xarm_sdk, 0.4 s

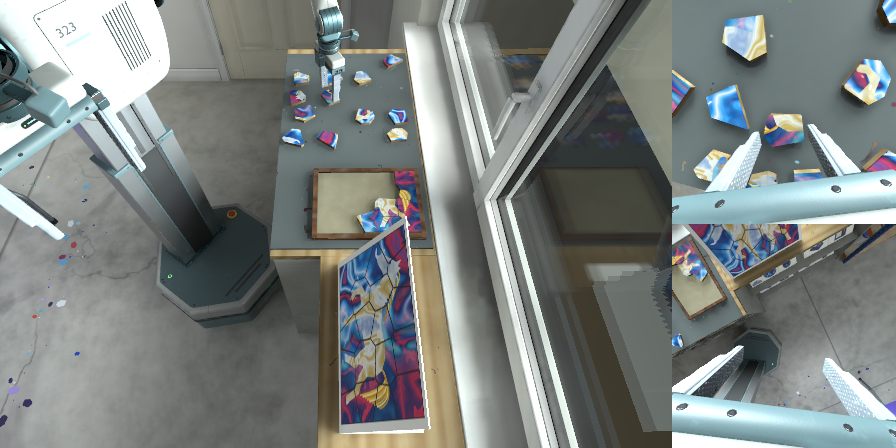R 458 -250 561, 0 0 -100, 0 -100 0, 128. L 248 577 44, 0 -1 -100, 90 -44 0, 76. Base. Camera 905 -302 1004, -29 40 -87, 81 58 0
right.set_servo_cartesian([457.7, -250.1, 561.4, 180.0, 0.1, 0.0])
right.set_gripper_position(850)
left.set_servo_cartesian([248.4, 577.2, 44.3, 179.8, 0.4, 63.7])
left.set_gripper_position(502)
base.move(0.0, 0.0, 0.0)

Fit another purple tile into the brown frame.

right.set_servo_cartesian([457.8, -250.2, 561.2, 180.0, 0.1, 0.0])
left.set_servo_cartesian([249.3, 580.0, 27.5, 179.8, 0.4, 63.7])
